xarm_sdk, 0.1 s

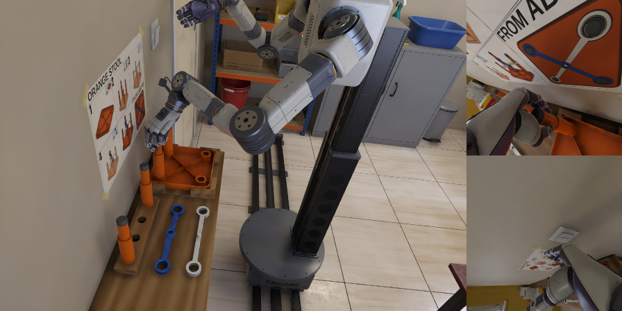R 506 -67 544, -3 99 14, 90 8 -43, 96, tips 15 -12 123, 21 106 124, 4 106 125, -13 107 122, -28 104 102. L 577 224 175, 0 0 -100, -67 -75 0, 18, tips 15 -30 124, 24 -63 125, 5 -63 125, -9 -40 63, -21 -39 57. Base. Camera 347 1073 839, -2 -78 -62, -99 -5 10
right.set_servo_cartesian([505.9, -67.0, 544.1, -72.1, -63.0, -14.6])
right.set_gripper_position(850)
right.move_thumb(14.9, -12.0, 123.1)
right.move_index(21.1, 105.6, 124.2)
right.move_middle(3.9, 106.3, 125.3)
right.move_ring(-12.6, 106.7, 121.6)
right.move_little(-28.1, 104.4, 102.2)
left.set_servo_cartesian([577.2, 223.8, 175.1, -179.9, 0.2, -41.8])
left.set_gripper_position(162)
left.move_thumb(15.2, -29.8, 123.7)
left.move_index(24.1, -63.4, 124.8)
left.move_middle(5.5, -62.8, 124.7)
left.move_ring(-9.5, -40.3, 63.1)
left.move_little(-20.8, -39.3, 56.6)
base.move(0.0, 0.0, 0.0)

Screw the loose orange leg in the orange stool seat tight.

right.set_servo_cartesian([505.7, -66.0, 544.0, -72.2, -63.1, -14.5])
left.set_servo_cartesian([577.8, 224.7, 173.6, -179.9, 0.2, -65.7])
left.set_gripper_position(29)
left.move_thumb(18.2, -60.2, 111.1)
left.move_index(21.9, -48.7, 119.2)
left.move_middle(5.5, -48.3, 118.2)
left.move_ring(-9.5, -40.3, 60.8)
left.move_little(-20.8, -39.3, 54.6)
